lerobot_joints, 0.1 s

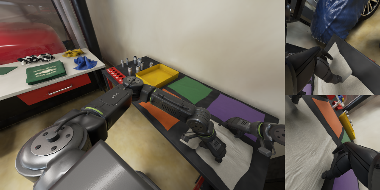R joints 94 51 -111 95 103 -32 -41, 570 -174 33, 25 -5 -97, 31 95 3, 44, tips 13 0 105, 13 78 106, 5 36 62, -8 33 56, -18 32 50. L joints 78 20 -93 108 76 -46 -23, 396 -113 34, 24 -11 -96, 30 95 -3, 39, tips 12 -4 104, 13 -74 106, 5 -37 62, -8 -34 56, -18 -32 50. Torso joints 585. Base. Head 36 44. Camera 120 47 510, 58 43 -69, 59 -81 0
{"right_j1.pos": 93.5, "right_j2.pos": 50.8, "right_j3.pos": -111.0, "right_j4.pos": 95.2, "right_j5.pos": 103.0, "right_j6.pos": -31.6, "right_j7.pos": -41.4, "right_grip.pos": 55, "right_thumb_x.pos": 13.0, "right_thumb_y.pos": 0.4, "right_thumb_z.pos": 104.7, "right_index_x.pos": 12.9, "right_index_y.pos": 77.9, "right_index_z.pos": 105.5, "right_middle_x.pos": 5.3, "right_middle_y.pos": 36.5, "right_middle_z.pos": 62.3, "right_ring_x.pos": -8.5, "right_ring_y.pos": 33.5, "right_ring_z.pos": 55.6, "right_little_x.pos": -18.3, "right_little_y.pos": 32.5, "right_little_z.pos": 50.0, "left_j1.pos": 77.5, "left_j2.pos": 19.6, "left_j3.pos": -93.2, "left_j4.pos": 108.4, "left_j5.pos": 75.9, "left_j6.pos": -45.6, "left_j7.pos": -22.8, "left_grip.pos": 48, "left_thumb_x.pos": 12.3, "left_thumb_y.pos": -4.1, "left_thumb_z.pos": 104.4, "left_index_x.pos": 12.7, "left_index_y.pos": -74.0, "left_index_z.pos": 105.8, "left_middle_x.pos": 5.4, "left_middle_y.pos": -36.6, "left_middle_z.pos": 62.1, "left_ring_x.pos": -7.9, "left_ring_y.pos": -33.5, "left_ring_z.pos": 55.9, "left_little_x.pos": -17.7, "left_little_y.pos": -32.4, "left_little_z.pos": 49.9, "t1.pos": 585.0, "forward.pos": 0.0, "left.pos": 0.0, "turn_left.pos": 0.0, "pan.pos": 36.2, "tilt.pos": 43.6}

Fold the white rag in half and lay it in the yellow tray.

{"right_j1.pos": 93.7, "right_j2.pos": 50.1, "right_j3.pos": -111.1, "right_j4.pos": 94.5, "right_j5.pos": 102.8, "right_j6.pos": -32.1, "right_j7.pos": -41.1, "right_grip.pos": 37, "right_thumb_x.pos": 13.0, "right_thumb_y.pos": 11.9, "right_thumb_z.pos": 104.7, "right_index_x.pos": 12.8, "right_index_y.pos": 66.9, "right_index_z.pos": 105.6, "right_middle_x.pos": 5.6, "right_middle_y.pos": 36.8, "right_middle_z.pos": 62.4, "right_ring_x.pos": -8.5, "right_ring_y.pos": 33.5, "right_ring_z.pos": 55.6, "right_little_x.pos": -17.8, "right_little_y.pos": 32.5, "right_little_z.pos": 50.5, "left_j1.pos": 77.7, "left_j2.pos": 19.5, "left_j3.pos": -93.4, "left_j4.pos": 108.8, "left_j5.pos": 75.7, "left_j6.pos": -46.2, "left_j7.pos": -22.2, "left_grip.pos": 32, "left_thumb_x.pos": 12.3, "left_thumb_y.pos": -13.1, "left_thumb_z.pos": 104.4, "left_index_x.pos": 12.7, "left_index_y.pos": -65.7, "left_index_z.pos": 105.4, "left_middle_x.pos": 5.4, "left_middle_y.pos": -36.6, "left_middle_z.pos": 62.0, "left_ring_x.pos": -8.7, "left_ring_y.pos": -34.1, "left_ring_z.pos": 55.6, "left_little_x.pos": -17.6, "left_little_y.pos": -32.3, "left_little_z.pos": 50.1, "t1.pos": 585.0, "forward.pos": 0.0, "left.pos": 0.0, "turn_left.pos": 0.0, "pan.pos": 36.2, "tilt.pos": 43.6}
